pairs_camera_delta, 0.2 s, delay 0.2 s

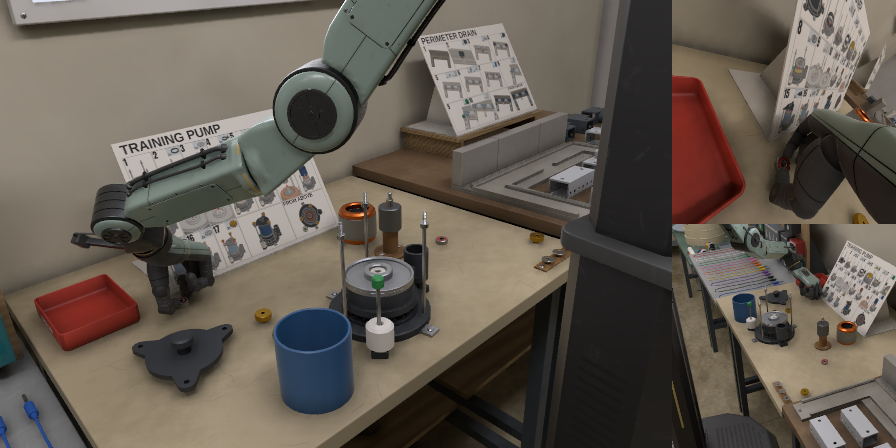R -275 144 986, 6 91 40, 32 -40 86, 9, tips 22 35 128, 24 74 131, 8 52 87, -13 48 78. Base. Camera 516, -6 -91 -40

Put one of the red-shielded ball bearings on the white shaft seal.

position x=-1 y=-9 z=-4 grip=-9 thumb thumb_x=+1 thumb_y=+4 thumb_z=-2 index index_x=+0 index_y=-5 index_z=-1 middle middle_x=+0 middle_y=+0 middle_z=-4 ring ring_x=+0 ring_y=+1 ring_z=-3 | base forward=+0 left=+0 turn_left=+0.0
